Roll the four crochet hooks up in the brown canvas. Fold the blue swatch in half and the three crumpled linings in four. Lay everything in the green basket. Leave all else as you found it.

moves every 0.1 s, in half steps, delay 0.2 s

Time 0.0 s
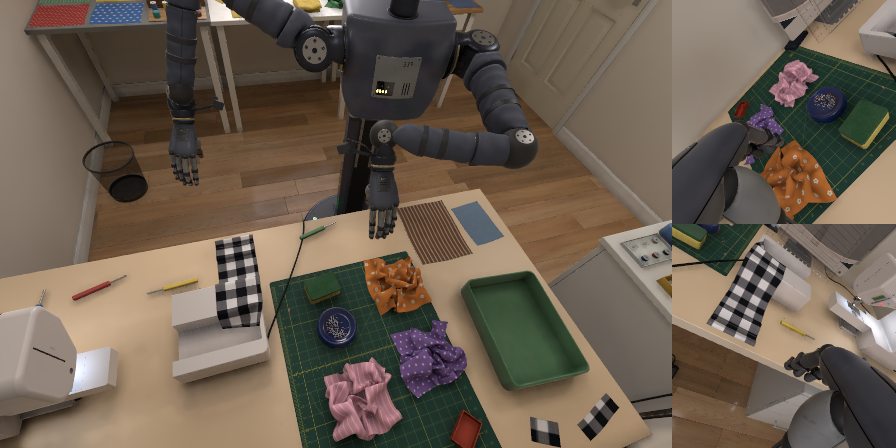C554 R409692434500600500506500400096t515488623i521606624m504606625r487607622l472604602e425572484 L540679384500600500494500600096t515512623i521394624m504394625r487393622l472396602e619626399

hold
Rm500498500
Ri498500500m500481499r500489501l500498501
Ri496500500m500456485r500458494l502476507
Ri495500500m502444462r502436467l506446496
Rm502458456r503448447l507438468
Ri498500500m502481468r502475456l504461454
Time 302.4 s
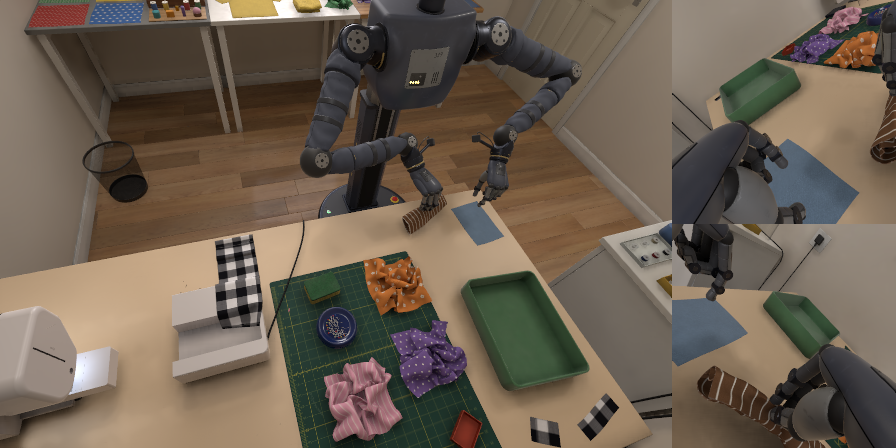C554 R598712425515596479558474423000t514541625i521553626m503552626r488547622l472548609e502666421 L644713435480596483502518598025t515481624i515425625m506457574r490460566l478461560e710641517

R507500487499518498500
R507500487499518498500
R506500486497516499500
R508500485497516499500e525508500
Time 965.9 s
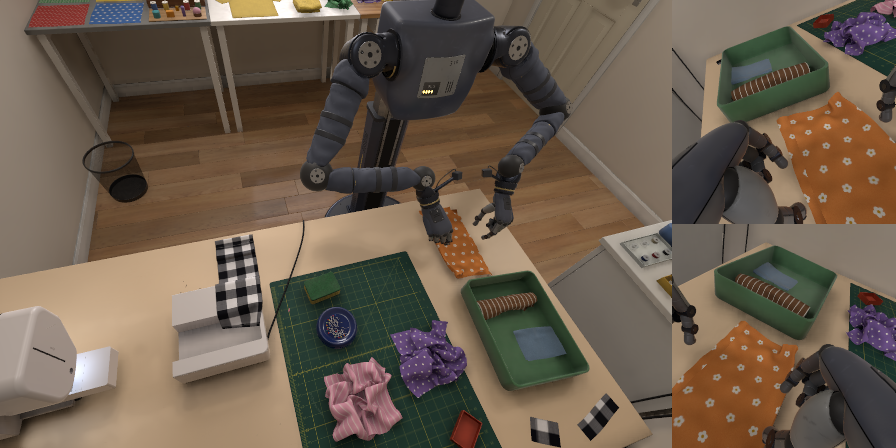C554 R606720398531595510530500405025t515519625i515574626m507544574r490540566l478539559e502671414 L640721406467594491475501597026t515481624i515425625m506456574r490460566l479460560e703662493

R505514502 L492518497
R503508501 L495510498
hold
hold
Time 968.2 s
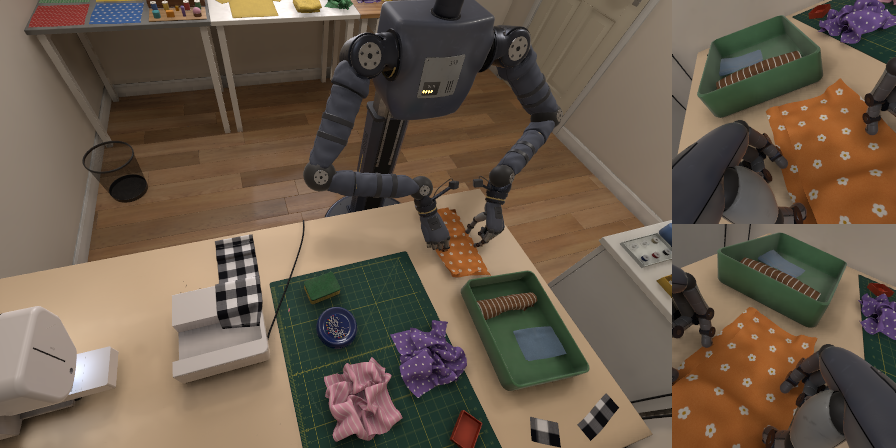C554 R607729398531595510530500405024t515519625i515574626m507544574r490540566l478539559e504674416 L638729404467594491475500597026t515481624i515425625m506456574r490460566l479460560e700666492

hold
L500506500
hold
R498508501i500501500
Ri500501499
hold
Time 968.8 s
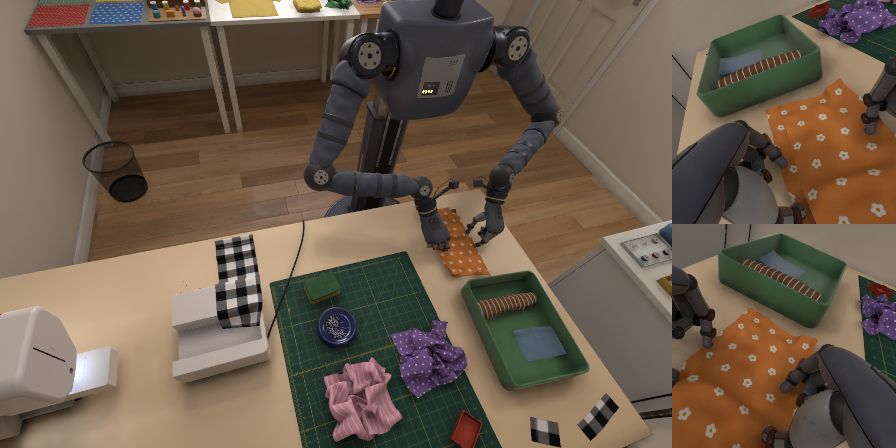C554 R607729398531594509530500405024t515520624i515575625m507544574r490540566l478539559e504674416 L638729405467594491475500597025t515481624i515425625m506456574r490460566l479460560e700666492

R500508500t500499500
hold
Rt500504500i500497501 Lt500495500i500505500
hold
R500508500 Li500505500
Rt499504500i500495500 Lt500495500i500505500
Rt499504500i500494500 Lt500495500i500505500
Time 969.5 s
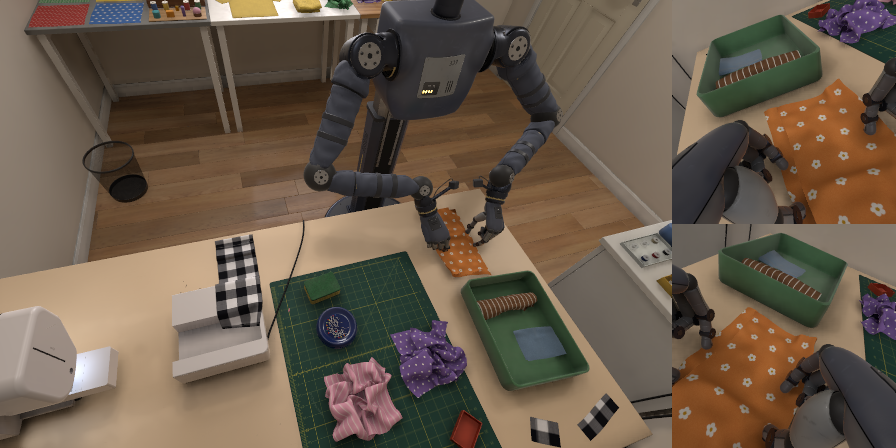C554 R607729398531594509530500405021t516522624i515574626m507544574r490540566l478539559e504674416 L638729405467594491475500597022t515480624i515429625m506456574r490460566l479460560e700666492

Li500505500
Rt500504500i500494500 Lt500494500i500505500
R498510501t500504500i500494500 Lt500494500i500505500
Rt500504500i500493500 Lt500493500i500505500
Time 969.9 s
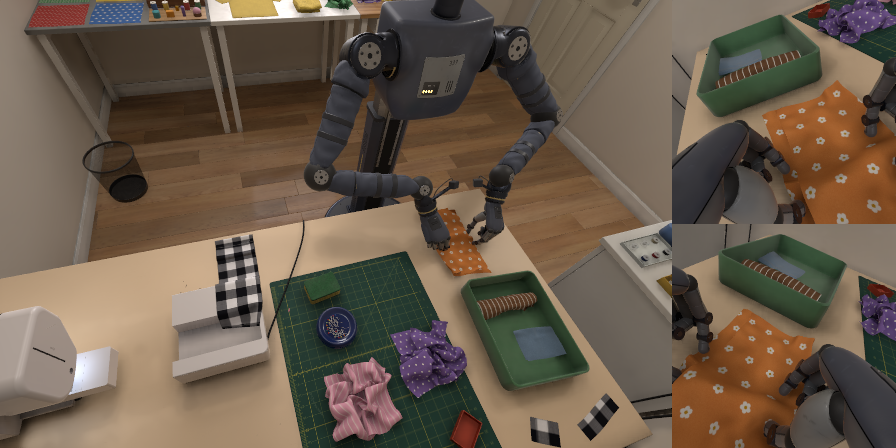C554 R608729398532594509530499405017t515525624i515570626m507544574r490540566l478539559e504675417 L637729405467594492475500597018t515478625i515434626m506456574r490460566l479460560e700666492

Rt499505500i500493500 Lt499492499i500506500
Rt499505500i500492500 Lt499492499i500506500
Rt499505500i500492499 L504506498t499492499i501506500
R498512501t500505500i501491499 Li501506500
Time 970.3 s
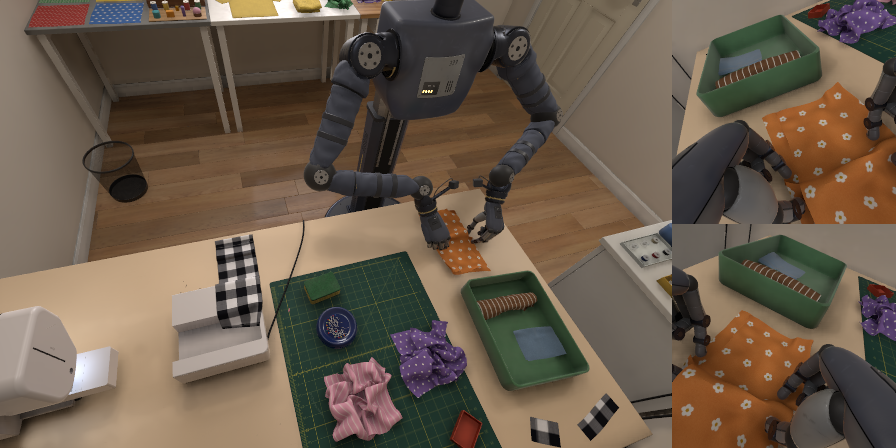C554 R608728398532594509530499405009t516530625i515564626m507544574r490540566l478539559e504675417 L637729405467594492475500597011t516474625i516441626m506456574r490460566l479460560e700666492

Rt500505499i501492499 Lt499494500i501506500
R497510499t500506500 L501506497t499494500i501506499
Rt499506499i500498499 Lt499494499i501507498
Lt499492499
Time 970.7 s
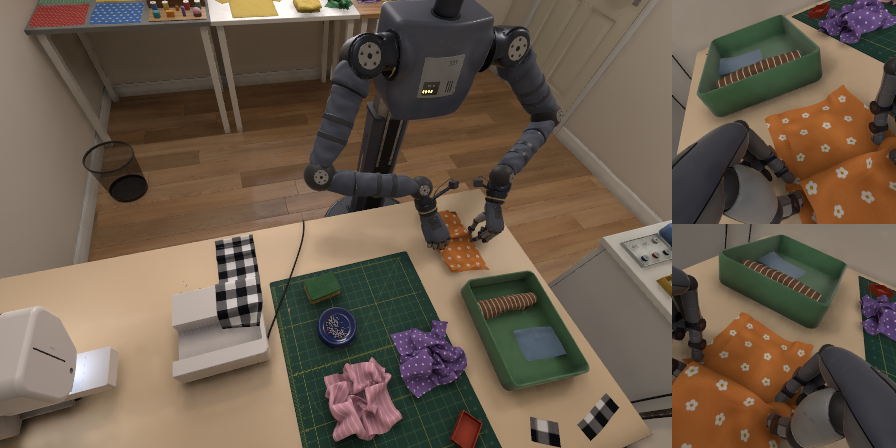C554 R608729398532594509530499405001t516534625i516557626m507544574r490540566l478539559e504675417 L638729405467594491475500597003t516470625i517447626m506456574r490460566l479460560e700666492

Rt499507499 Lt498492499
hold
Rt499507499 Lt499491499
Rt499508499 Lt499494498i500502499
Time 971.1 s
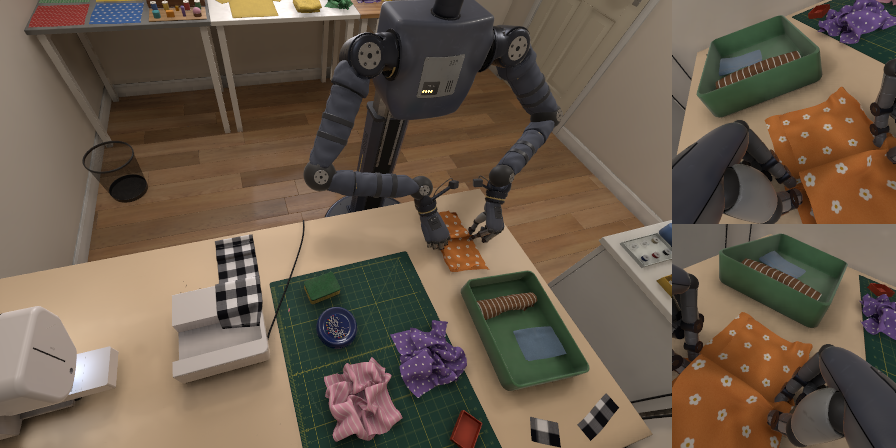C554 R608729399532594510530500405000t516537625i516556626m507544574r490540566l478539559e504675417 L637729405467594491475500597000t516467626i517452625m506456574r490460566l479460560e700666492

Rt499505499i500498500 Lt499489497i501507498m500500499r500500499l500500499
Rt499509497i501493498m500500499r500500499l501500499 Lt500485495i502511496m500500497r500500497l500500497
Rt500513495i502488496m500500497r500500497l501500497 L502508499t500482495i502512495
Rt500515495i502487496 Lm500500497r500500497
R499510498m500500497r500500497 Lm500500497r500500497l501499498
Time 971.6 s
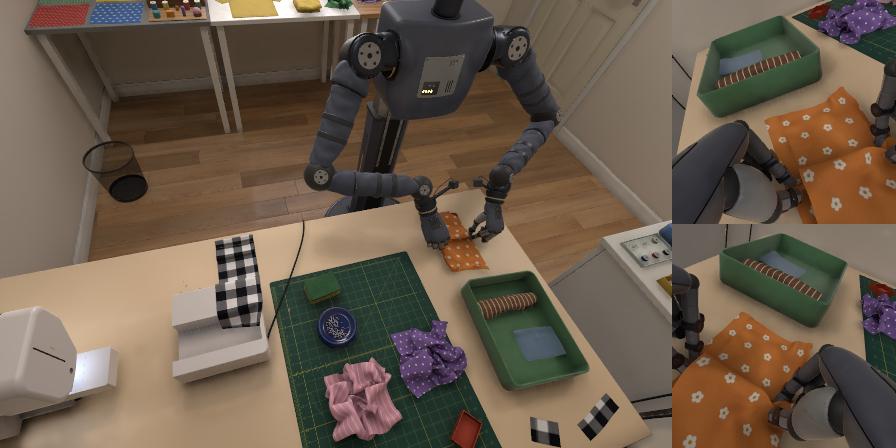C554 R608729399531594510530500405000t516539625i516556626m507544574r490540565l479539559e504675417 L637729405467594491475500597000t516466625i517452625m506456572r490460564l479460558e700666492

Ri502489496m500500497r500500497l501501497 Lm500500497l501499498
Ri502489496m500500497 Lm500500497r500500497l500499498
Rm500500497r500500497 Lm500500497r500500497l500500498
Ri502488496m500500497r500500497l500500498 Lm500500497l500500498
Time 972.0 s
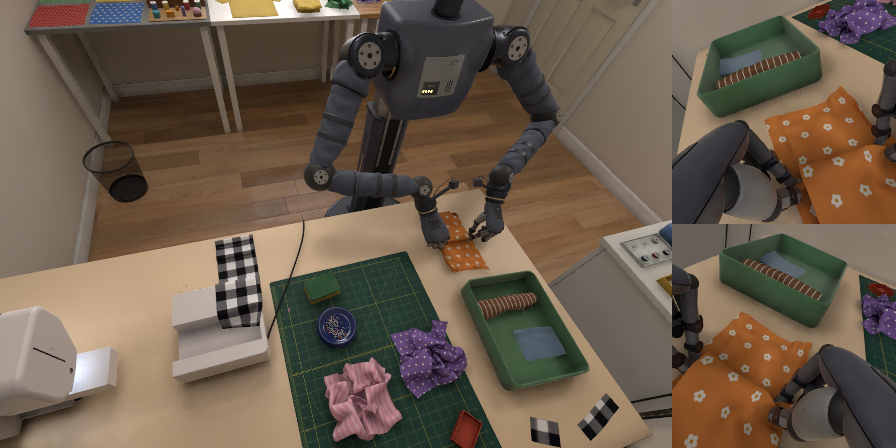C554 R608729399531594510530500405000t516539625i516555626m507544570r490540562l479539556e504675417 L637729405467594491475500597000t516465626i518452625m506456569r490460562l479460555e700666492

Rm500500497l500500498 Lm500500497r500499497l500500498
Rm500500497r500501497 Lm500500497l500499498
Rt500515495m500500497l500501499 Lm500499498
Rl500501499 Lm500499498r499499499l500499499
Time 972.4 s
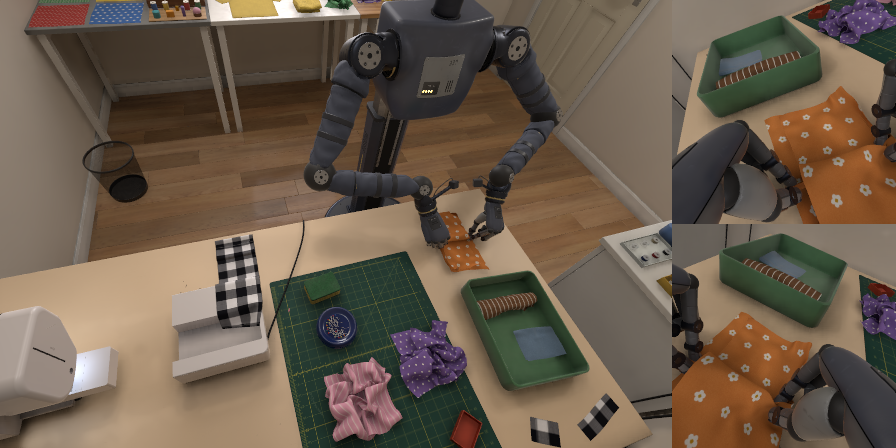C554 R608729399531594510530500405000t516539625i516554626m507544566r490540559l479540553e504675417 L637729405467594491475500597000t516465626i518452625m506456565r490459558l479459553e700666492

Rm500501498r499501499
Rl500501499 Lr500499499l500500499
Rr499501499 Lr500499499
Rr500502499
Lr500499499
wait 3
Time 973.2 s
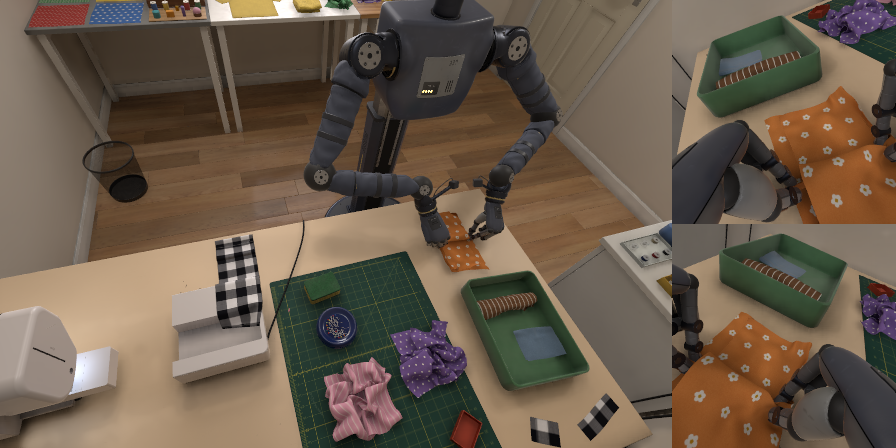C554 R608729399531594510530500405000t516539625i516554626m507545563r490543556l478541551e504675417 L637729405467594491475500597000t516465626i518452625m506455562r490457555l478458551e700666492

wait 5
R499512498
hold
R499510498
hold
hold
hold
hold
Rt500518493i502486494 Lt500481493i502515493r499500500
Rt501525490i504479490m500500501 Lt501474490i504522489m500500501l500500501
Rt502526489i505478490 Lt501473489i504523488
hold
R498506496m500500499 L500504500l501500500
R498502496t502526489 L500500500m500500499
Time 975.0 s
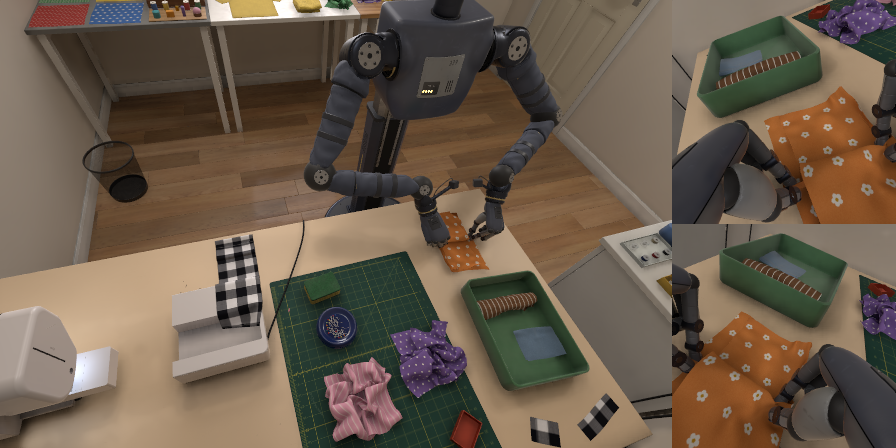C554 R608729399531594510530500405000t516540625i516554626m507545564r490543556l478541551e504675417 L637729404467594491475501597000t516464625i517452625m506455563r489457556l478458551e700666492

R499494498 L500492500
R499486498 L500484500t501477491i504520490
R500476500t501523491i504480492 L500476500t500484495i503514494r500499500
R500472500t500516494i502487495 L500472500t500486496i502512495
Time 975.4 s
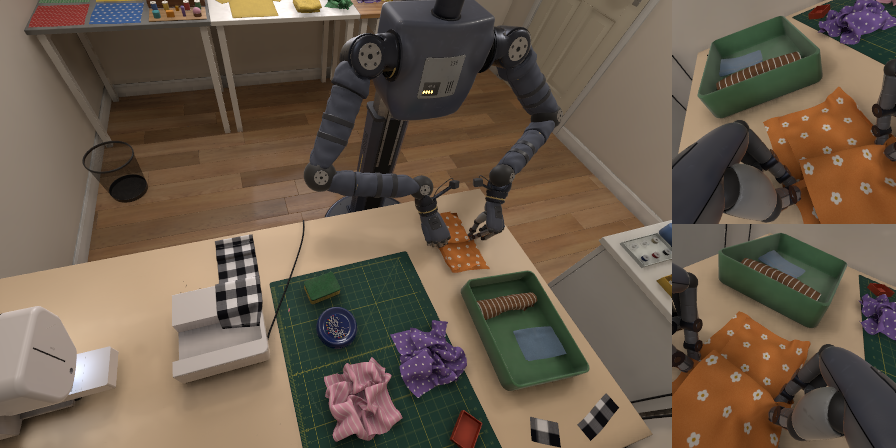C554 R608727398531595510530500405000t516540625i516554626m507545563r490543556l478541551e504674416 L637727404467594491475500597000t516464625i517451625m506455562r489457556l478458551e700666492

R500472500t500513495i502489496 L500470500
R500472500t500514495 L502472499
R500476500 L500476500
R500478500 L500480500
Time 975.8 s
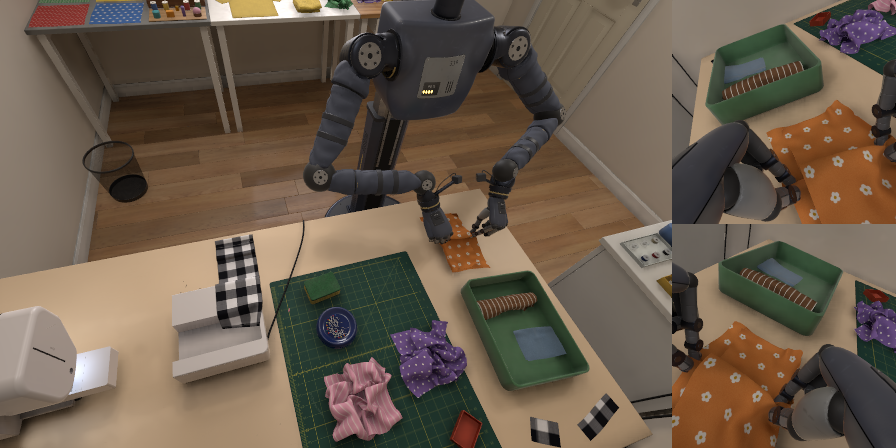C554 R607722398531595510530500405000t516540625i516555626m507545563r490543556l478541551e504673415 L637722405467594491475500597000t516463625i517450625m506455562r490457556l478458551e701664492

R499484498 L500484500
R500490500 L500490500
L500494500
hold
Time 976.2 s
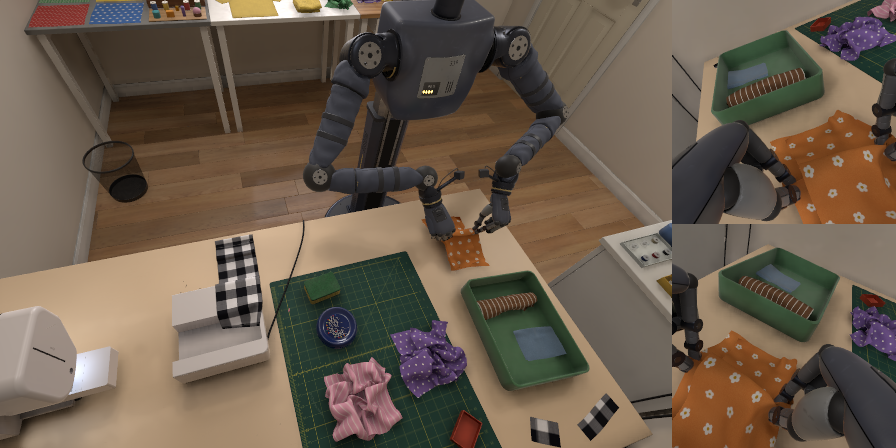C554 R607718398531595510530500405000t516540625i516555626m507545563r490543556l478541551e504672414 L637717405467594491475500597000t516463625i517450625m506455562r490457556l478458551e702663492

R500500500 L500500500
hold
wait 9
R500492500e501492493 L500492500
R500486500 L500486500
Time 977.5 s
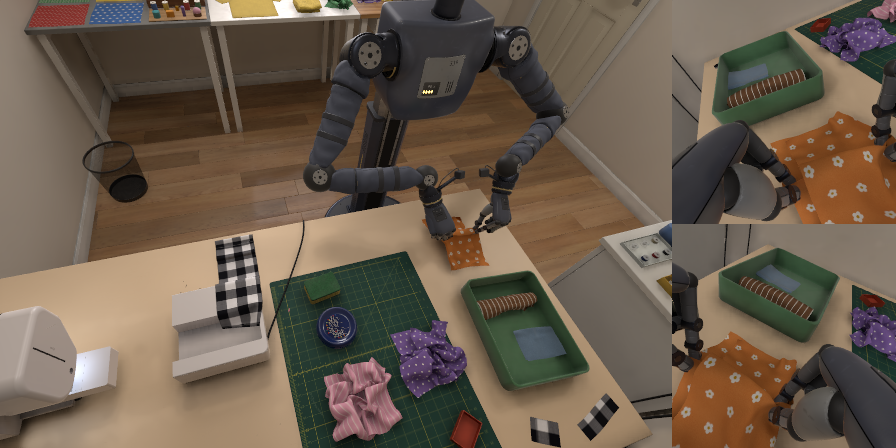C554 R608717398531595510530500405000t516540625i516555626m507545563r490543556l478541551e504672414 L637717404467594491475500597000t516463625i517450625m506455562r490457556l478458551e703663492

R500482500 L502482499
R502480499 L502482499500502500500
R502478499 L502480499
R502478499 L501478502
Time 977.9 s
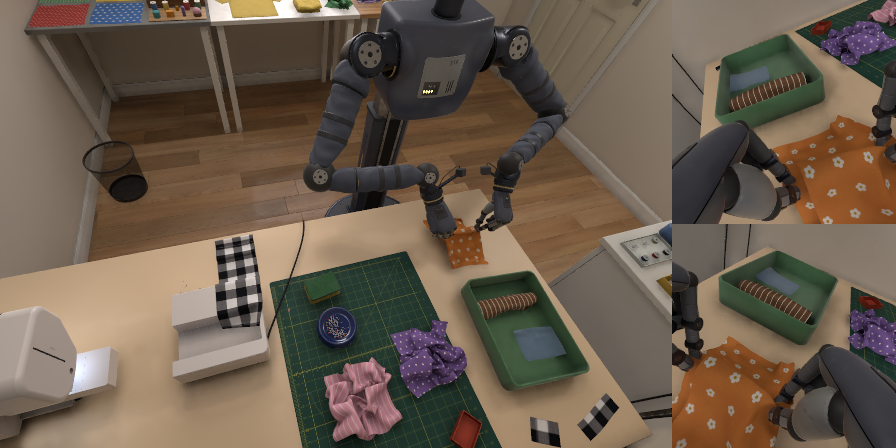C554 R608714398531595510530500405000t516540625i516555626m507545563r490543556l478541551e504671413 L638714404467594491475500597000t516463625i517450625m506455562r490457556l478458551e703661491

R502476499501502497500 L502476499
R504474498 L504476498500502500500
R503474496 L502474499
R504474495 L504474498500502500500
